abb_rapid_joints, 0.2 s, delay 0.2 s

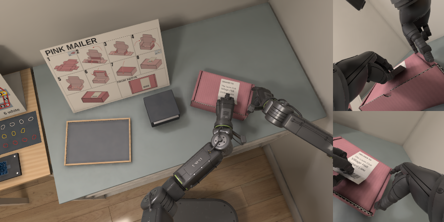R joints 60 40 -81 91 32 -57 85, 597 -151 878, 6 24 -97, 97 -26 0, 60, tips 13 -10 102, 13 89 104, 5 37 62, -9 33 56, -18 33 50. L joints 23 4 -50 84 -45 -43 69, 589 -52 890, 64 -13 -76, -75 11 -65, 0, tips 13 -34 104, 20 -45 105, 5 -46 105, -9 -36 47, -18 -35 43. Torso joints 771. Base. Camera 236 188 1888, 30 0 -95, 0 -100 0
T_ROB_R: MoveAbsJ [59.6,39.9,-80.7,91.1,32.4,-56.6,84.5], vmax, fine, tool0;
T_ROB_R: g_MoveTo 59.6;
T_ROB_R: Set_thumb [13.4,-9.5,102.4];
T_ROB_R: Set_index [12.9,88.7,103.7];
T_ROB_R: Set_middle [5.2,36.5,62.4];
T_ROB_R: Set_ring [-8.6,33.4,55.8];
T_ROB_R: Set_little [-18.0,33.0,50.2];
T_ROB_L: MoveAbsJ [23.2,3.8,-50.2,83.8,-44.9,-43.4,69.1], vmax, fine, tool0;
T_ROB_L: g_MoveTo 0.0;
T_ROB_L: Set_thumb [13.3,-33.6,103.9];
T_ROB_L: Set_index [20.4,-45.0,104.9];
T_ROB_L: Set_middle [5.1,-46.1,104.5];
T_ROB_L: Set_ring [-8.6,-35.9,47.1];
T_ROB_L: Set_little [-18.3,-34.7,43.1];
Set_torso [771.5];
Set_base [0.0,0.0,0.0];

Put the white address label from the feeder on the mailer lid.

T_ROB_R: MoveAbsJ [58.9,39.2,-81.2,89.2,32.8,-55.7,84.1], vmax, fine, tool0;
T_ROB_R: g_MoveTo 44.6;
T_ROB_R: Set_thumb [9.2,-6.1,102.9];
T_ROB_R: Set_index [12.3,75.1,107.0];
T_ROB_R: Set_middle [5.2,36.5,62.5];
T_ROB_R: Set_ring [-8.2,34.1,55.7];
T_ROB_R: Set_little [-18.0,32.5,50.0];
T_ROB_L: MoveAbsJ [23.5,3.7,-50.2,83.4,-44.7,-43.3,69.0], vmax, fine, tool0;
T_ROB_L: g_MoveTo 19.9;
T_ROB_L: Set_thumb [12.3,-20.7,104.0];
T_ROB_L: Set_index [20.4,-54.2,105.0];
T_ROB_L: Set_middle [5.1,-54.4,104.6];
T_ROB_L: Set_ring [-8.6,-33.4,51.2];
T_ROB_L: Set_little [-17.8,-32.7,46.6];
Set_torso [770.5];
Set_base [0.2,0.1,0.0];
